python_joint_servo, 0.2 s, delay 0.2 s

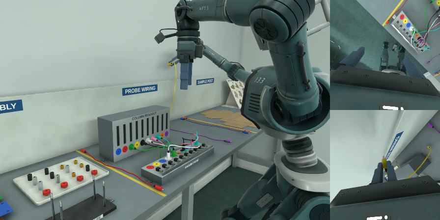R joints 110 74 -73 60 -71 77 -117, 541 -549 423, 77 32 -55, -55 -12 -83, 12. L joints 151 44 -119 105 134 -97 53, 362 206 377, 0 0 -100, 0 -100 0, 110. Torso joints 358. Base. Camera 288 905 450, 19 -96 -22, -98 -20 1
right.servo_j([1.921, 1.287, -1.274, 1.046, -1.245, 1.349, -2.048])
right.gripper.move(0.012)
left.servo_j([2.635, 0.772, -2.071, 1.838, 2.332, -1.698, 0.923])
left.gripper.move(0.110)
torso.move(0.358)
base.move(0.000, 0.000, 0.000)

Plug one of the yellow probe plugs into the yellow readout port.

right.servo_j([1.885, 1.458, -1.224, 1.611, -1.287, 1.246, -1.936])
right.gripper.move(0.000)
